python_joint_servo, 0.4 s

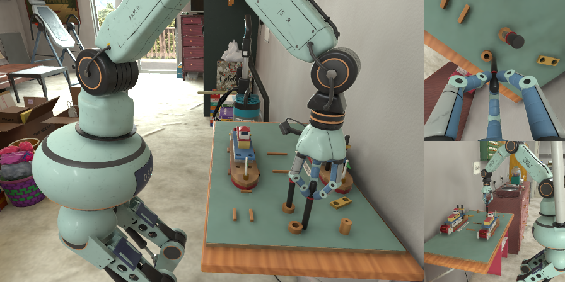R joints 22 32 92 5 47 -39, 482 -200 118, 0 0 -100, 97 25 0, 8, tips 0 -13 146, 11 6 146, -10 5 146. Torso joints 232. Base. Camera 316 -703 451, -9 90 -42, 99 11 1
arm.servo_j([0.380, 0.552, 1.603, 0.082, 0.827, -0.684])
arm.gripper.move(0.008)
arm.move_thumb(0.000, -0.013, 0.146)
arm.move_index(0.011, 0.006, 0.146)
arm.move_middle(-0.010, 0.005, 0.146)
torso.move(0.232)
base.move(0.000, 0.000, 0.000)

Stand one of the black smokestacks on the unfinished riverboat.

arm.servo_j([0.383, 0.496, 1.585, 0.077, 0.901, -0.680])
arm.gripper.move(0.000)
arm.move_thumb(0.000, -0.002, 0.140)
arm.move_index(-0.004, -0.002, 0.137)
arm.move_middle(0.006, -0.003, 0.137)
